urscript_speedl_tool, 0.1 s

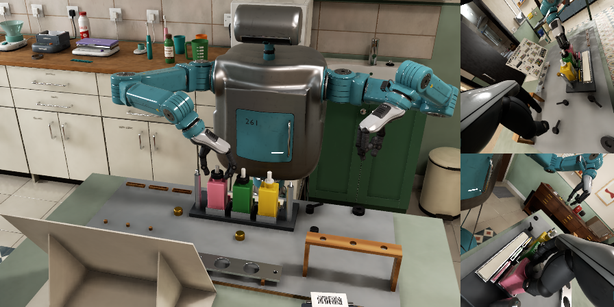R -41 679 1182, -2 100 1, 98 2 -20, 42, tips 15 19 124, 23 76 125, 7 76 125. L 358 579 1103, 0 100 0, 86 0 52, 11, tips 15 -28 124, 15 -65 126, 6 -43 74. Base. Camera 834, 0 46 89, 100 0 0

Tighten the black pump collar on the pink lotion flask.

speedl(in_tool([0.000, 0.000, 0.000, 0.01, -0.04, -2.11]), a=5) # right
rq_move(142) # right
set_thumb([0.000, 0.000, 0.000]) # right
set_index([0.000, 0.000, 0.000]) # right
set_middle([0.000, 0.000, 0.000]) # right
speedl(in_tool([0.000, 0.000, 0.000, 0.00, 0.00, 0.00]), a=5) # left
rq_move(227) # left
set_thumb([0.000, 0.000, 0.000]) # left
set_index([0.000, 0.000, 0.000]) # left
set_middle([0.000, 0.000, 0.000]) # left
set_base([0.000, 0.000, 0.00])
